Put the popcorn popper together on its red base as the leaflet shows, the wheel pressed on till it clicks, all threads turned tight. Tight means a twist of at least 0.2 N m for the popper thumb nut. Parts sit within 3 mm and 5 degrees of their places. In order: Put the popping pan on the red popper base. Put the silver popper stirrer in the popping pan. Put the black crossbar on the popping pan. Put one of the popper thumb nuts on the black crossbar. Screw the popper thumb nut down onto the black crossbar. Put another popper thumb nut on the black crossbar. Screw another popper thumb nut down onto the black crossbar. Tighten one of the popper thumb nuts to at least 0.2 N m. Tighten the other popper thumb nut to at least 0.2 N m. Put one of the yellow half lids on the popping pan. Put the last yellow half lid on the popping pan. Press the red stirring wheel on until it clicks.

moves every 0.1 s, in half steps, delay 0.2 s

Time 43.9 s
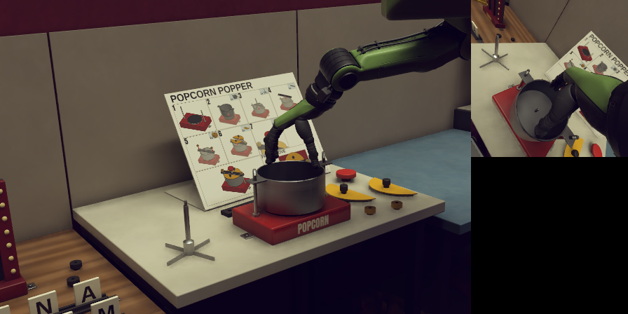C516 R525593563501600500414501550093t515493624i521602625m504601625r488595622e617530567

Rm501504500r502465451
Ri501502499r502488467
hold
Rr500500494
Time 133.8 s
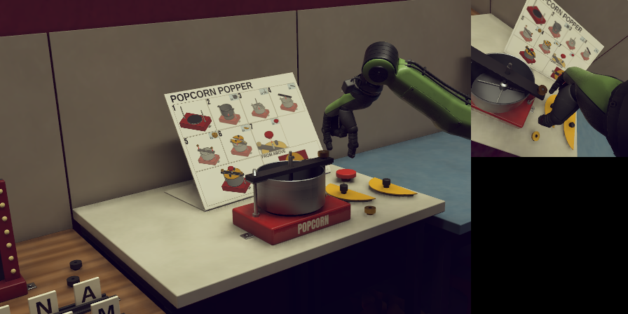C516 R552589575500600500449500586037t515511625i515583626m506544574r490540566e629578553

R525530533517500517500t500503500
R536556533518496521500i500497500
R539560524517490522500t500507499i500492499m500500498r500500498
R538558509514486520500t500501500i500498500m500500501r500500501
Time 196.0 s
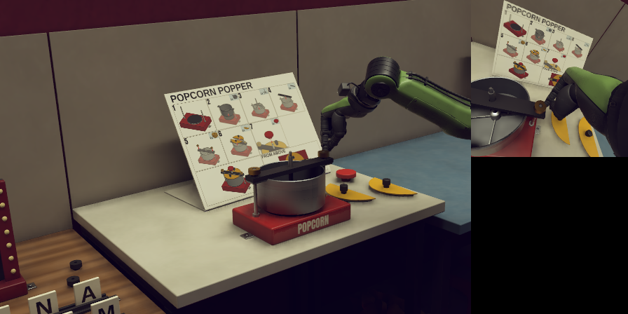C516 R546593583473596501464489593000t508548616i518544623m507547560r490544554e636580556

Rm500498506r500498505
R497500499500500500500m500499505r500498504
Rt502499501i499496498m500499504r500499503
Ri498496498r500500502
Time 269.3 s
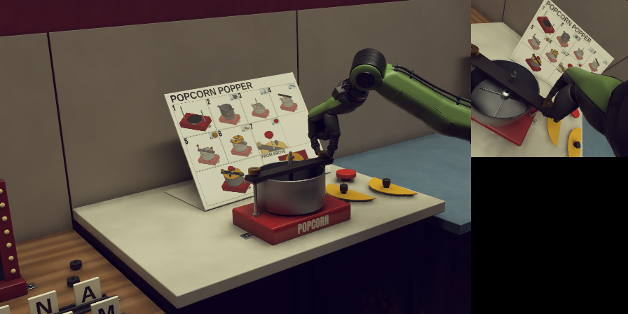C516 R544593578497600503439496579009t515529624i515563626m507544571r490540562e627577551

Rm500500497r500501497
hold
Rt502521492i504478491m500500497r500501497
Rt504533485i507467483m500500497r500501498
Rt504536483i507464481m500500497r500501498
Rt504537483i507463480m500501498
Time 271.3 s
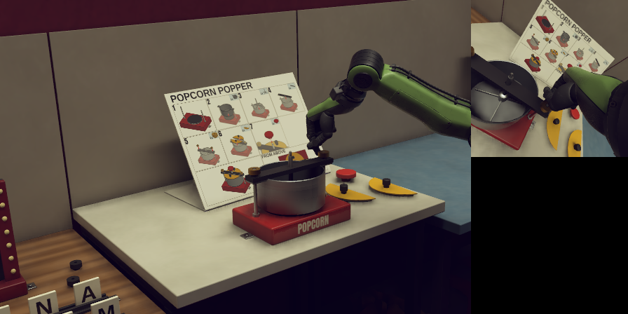C516 R543593580497600504440496580000t532565607i518557624m507545563r490543556e627577552

Ri501484493
R506494487t492477513i498504500m499499508r500498507
R506484487t487458517i497521501
R505470490i498523500r500499506
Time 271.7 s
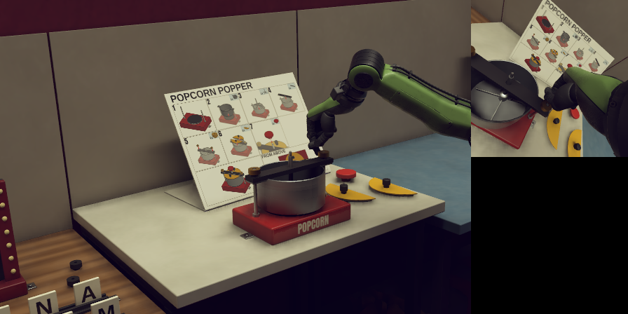C516 R543593580497600503440496580000t531565607i517557624m507545563r490543556e627577552

R503468497500502500500t491463508i499518500m500500502r500499504
R500472504t493480502i500503500m500500502
R500482504t497493500i501496501m500500504
Rt499501500i501495501m500500503r500500501
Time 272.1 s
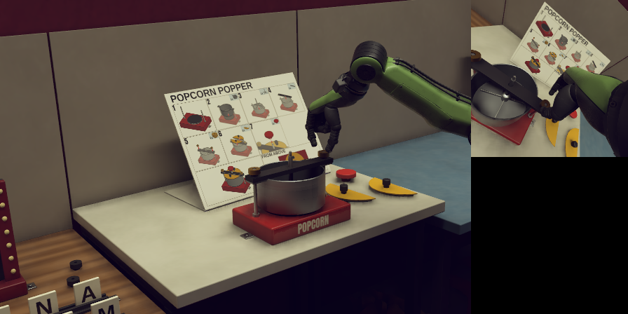C516 R544588578497600504440495580023t518524624i514580625m506544571r490541564e625576552

Rt500503500i500497500
hold
R498496501
R492478496499496498500
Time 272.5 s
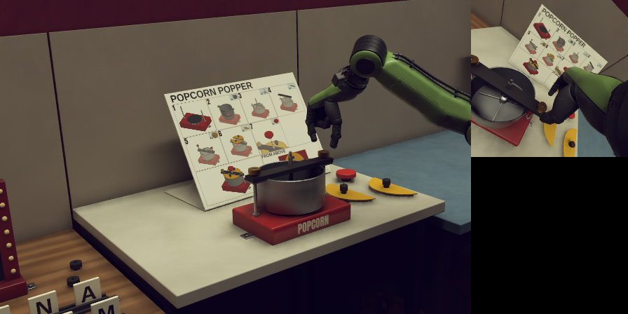C516 R544586578497600504440495580027t515517625i515576626m506543574r490540566e625575552

R484460491501490497500
R468456482502482495500
R457466476504474492500
R449476472504468492500
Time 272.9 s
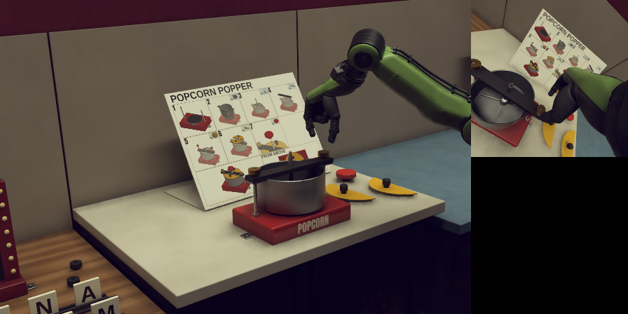C516 R542581578498600504438496578027t515518625i515576625m506543574r490540566e622573552

R447484473506466493500
R446492471507466495500
R448496468507466495500
R447498466507466497500
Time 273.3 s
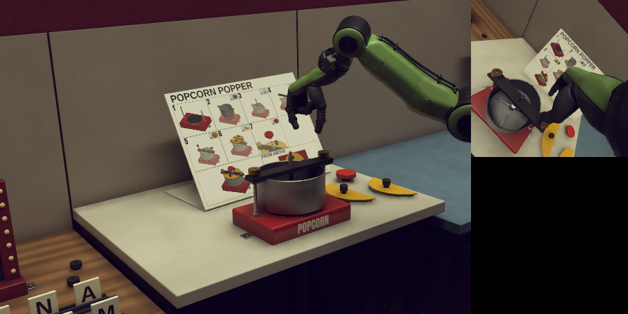C516 R531576572503600508420497560027t515518625i515576625m506543574r490540566e611567545

R448500464509466496500
R449506461510466498500
R449508461510466498500
R449514459510468498500
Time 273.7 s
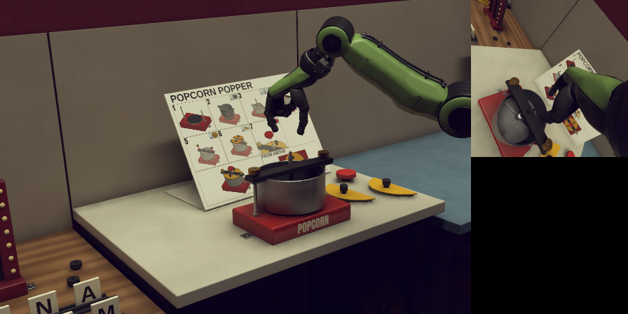C516 R522576566503599513409498542027t515518625i515576625m506543574r490540566e606564540

R450516457511468500500
R453526455511468500500
R459534460511472500500
R469544469509478501500
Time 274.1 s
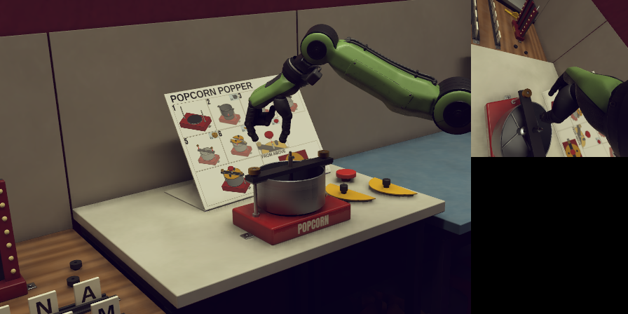C516 R511578558501598521402497519027t515518625i515576625m506543574r490540566e601560534

R482544481505486502500
R492528490503494501500
R499510496
R499500498
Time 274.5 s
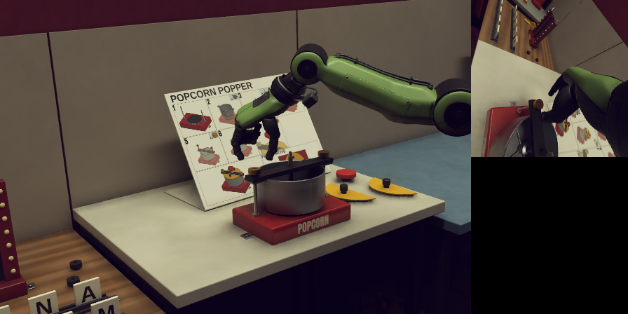C516 R504587552496596528400496502027t515518625i515576625m506543574r490540566e600561529

hold
R500502500
R500510500
R500522500
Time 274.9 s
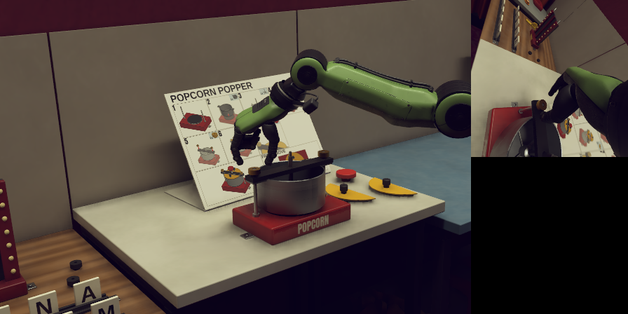C516 R504588551496596528400496501027t515518625i515576625m506543574r490540566e600561529

R500526500
R500522500
hold
hold
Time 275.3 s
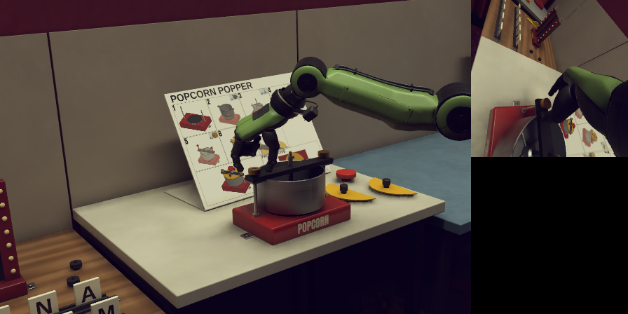C516 R504592552496596528400496501027t515518625i515576625m506543574r490540566e600562529

R499500498
hold
Rt500504500i500496500
Rt500505500i500495500
Rt500505500i500495500
Rt500505500i500495500
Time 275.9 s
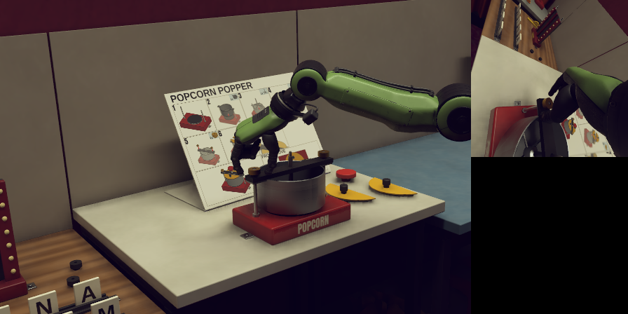C516 R504593551496596528400495501024t515519625i515574625m506543574r490540566e600562528

Rt500505500i500495500
Rt500506500i500495500
Rt500506500i500495500
Rt500507499i500495500
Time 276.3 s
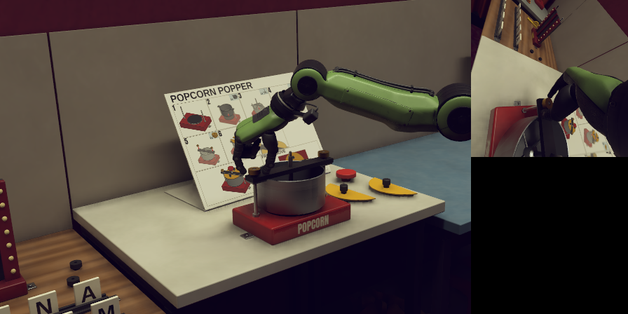C516 R504593551496596528400495501017t515524625i515569625m506543574r490540566e600562528

Rt500507499i500497500
Rt500503499i500497499
Rt501507498i501492498m500500499r500500499
Rt501512497i502488497m500500497r500500497
Rt501514496i502486496
Rt501514496m500500497r500500497
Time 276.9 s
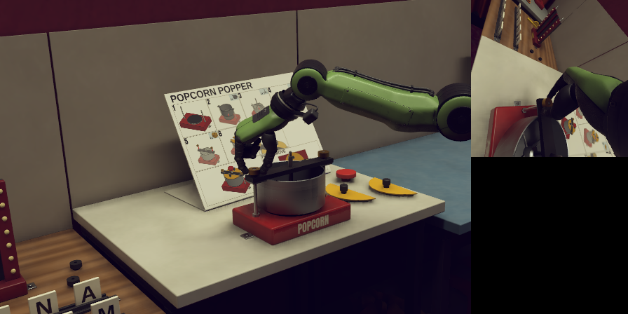C516 R504593551496596528400495501010t515529625i515564626m506543574r490540566e600562528

Rm500500497r500500497
Rm500500497
Rm500500497r500500497
Rt501518495i503482494m500500497
Rt503530488i505471487m500500497r500501498
Rt505540480i508461479m500500497r500501498
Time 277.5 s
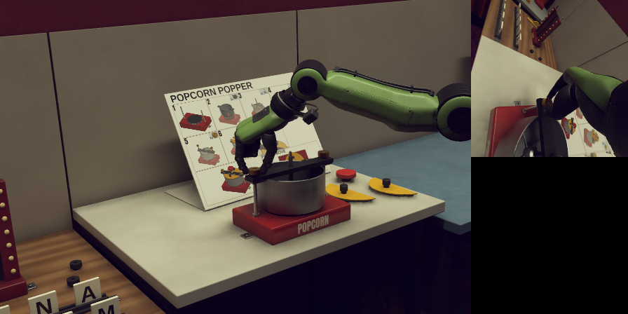C516 R504593551496596528400495502009t515530624i515564626m506544567r490541559e600562529

Rt505540480r500501498
Ri507461478m500501498r500501498
hold
Rr500501499
Rt509538481
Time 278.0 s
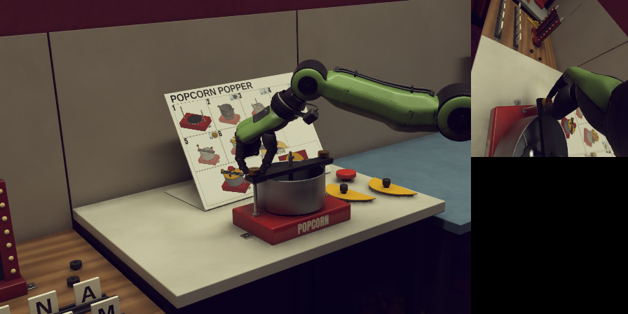C516 R504593552496596528400496502008t516531624i515563625m506545563r490542556e600563529

Rt510538481m500500499
Rt512538481
hold
R499502498500500500500t511537482i508461479
Rt506536482
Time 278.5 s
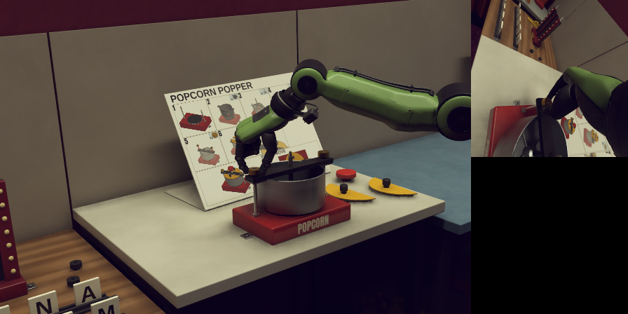C516 R504593552496596528400496501007t522532624i515563625m506545563r490543556e600562529

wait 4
Rt502519493i504479492
Rt500499500i500499500
Rt500499500i499501500
Rt500498500i499503500
Rt501498500i500503500
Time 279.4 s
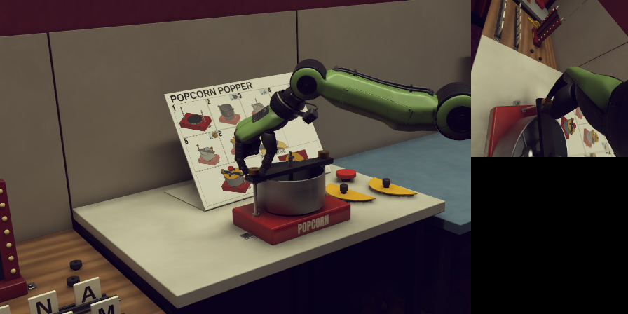C516 R504593552496596528400496501010t523530624i516564626m506545562r490543556e600562528

Rt499492500i501507500m500500502r500499502
R501500502t495489500i500507500m500499507r500499505
Rt492489500m500499509r500499505
R501500502t493495500m500499507r500499506
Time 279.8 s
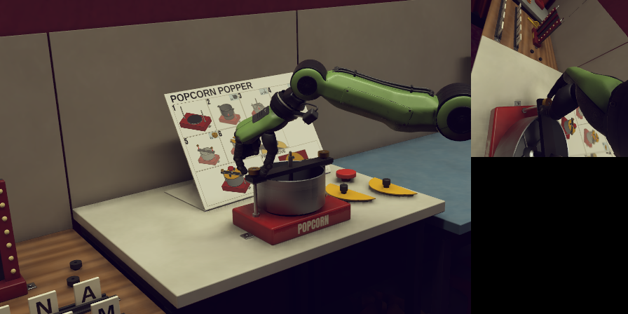C516 R504593551496596528400496501017t523525624i515570626m506545564r490542557e600562528

Rt497501500m500500505r500499505
Rr500499504
hold
hold
